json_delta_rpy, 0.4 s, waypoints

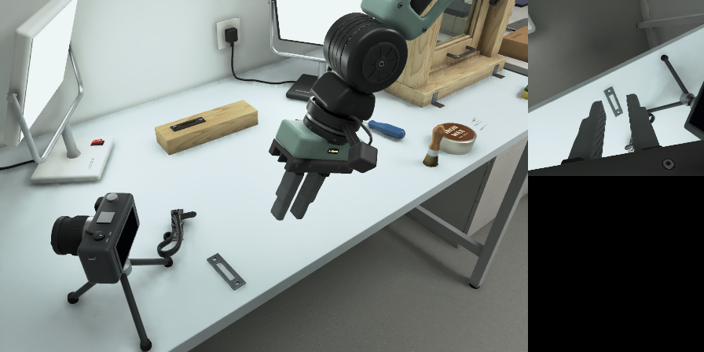R 451 368 205, 10 38 -92, 10 92 38, 24. Camera 113 663 598, 64 -48 -60, -60 -80 -1

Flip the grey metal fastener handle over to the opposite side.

{"arm": {"position": {"x": 71.9, "y": 20.1, "z": -51.2}, "rotation": {"roll": 15.8, "pitch": -2.8, "yaw": -5.1}}}
